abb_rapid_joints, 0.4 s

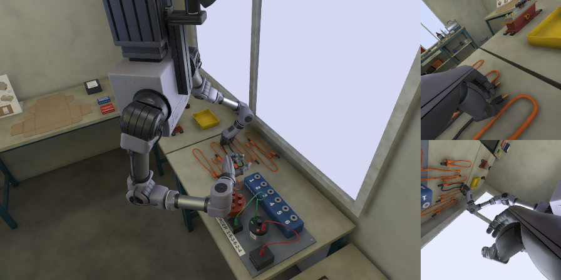R joints -19 -1 110 -96 86 5, 318 -1 1170, 67 74 -10, -74 67 0, 29, tips 15 24 124, 22 69 125, 5 69 125, -11 40 66, -27 38 59. L joints -9 39 55 -135 93 3, 157 490 843, -4 7 -100, 90 44 0, 21, tips 15 -29 124, 22 -65 125, 5 -65 125, -11 -40 66, -27 -37 60. Torso joints 758. Base. Camera 416 -835 1983, -21 74 -64, 97 22 -6
T_ROB_R: MoveAbsJ [-18.6,-0.9,110.1,-95.7,85.5,5.4], vmax, fine, tool0;
T_ROB_R: g_MoveTo 29.4;
T_ROB_R: Set_thumb [14.6,24.5,124.3];
T_ROB_R: Set_index [22.4,69.0,125.3];
T_ROB_R: Set_middle [5.0,68.8,124.8];
T_ROB_R: Set_ring [-11.3,40.2,66.0];
T_ROB_R: Set_little [-27.0,37.5,59.3];
T_ROB_L: MoveAbsJ [-8.5,38.7,55.0,-135.0,92.9,3.0], vmax, fine, tool0;
T_ROB_L: g_MoveTo 21.1;
T_ROB_L: Set_thumb [15.0,-29.0,124.2];
T_ROB_L: Set_index [22.1,-65.2,125.3];
T_ROB_L: Set_middle [5.0,-64.9,125.1];
T_ROB_L: Set_ring [-11.3,-40.3,66.2];
T_ROB_L: Set_little [-26.9,-37.2,59.8];
Set_torso [757.7];
Set_base [0.0,0.0,0.0];

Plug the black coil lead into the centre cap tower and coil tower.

T_ROB_R: MoveAbsJ [-18.7,-0.6,110.3,-95.5,85.5,5.4], vmax, fine, tool0;
T_ROB_R: g_MoveTo 29.0;
T_ROB_R: Set_thumb [14.6,24.4,124.3];
T_ROB_R: Set_index [22.1,69.1,125.3];
T_ROB_R: Set_ring [-11.5,40.1,65.7];
T_ROB_R: Set_little [-27.4,37.9,58.6];
T_ROB_L: MoveAbsJ [-6.4,36.9,50.5,-137.4,90.7,1.2], vmax, fine, tool0;
T_ROB_L: g_MoveTo 17.9;
T_ROB_L: Set_thumb [15.0,-30.8,124.3];
T_ROB_L: Set_index [22.1,-62.3,125.3];
T_ROB_L: Set_middle [5.0,-61.8,125.2];
T_ROB_L: Set_ring [-11.3,-40.0,66.4];
T_ROB_L: Set_little [-26.9,-38.0,59.5];
Set_base [0.0,-0.1,0.0];
